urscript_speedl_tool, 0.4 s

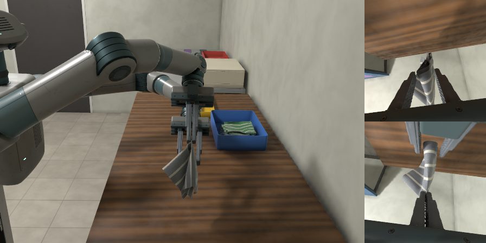R 36 413 898, -2 64 -77, 100 0 -3, 3. L 34 513 953, -3 44 -90, 100 0 -3, 46. Base. Camera 676, 1 37 93, 100 -2 0

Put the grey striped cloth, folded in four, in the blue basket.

speedl(in_tool([0.000, 0.000, 0.000, 0.00, 0.00, 0.00]), a=5) # right
rq_move(253) # right
speedl(in_tool([-0.003, -0.005, 0.012, 0.00, 0.00, 0.00]), a=5) # left
rq_move(166) # left
set_base([0.000, 0.000, 0.000])
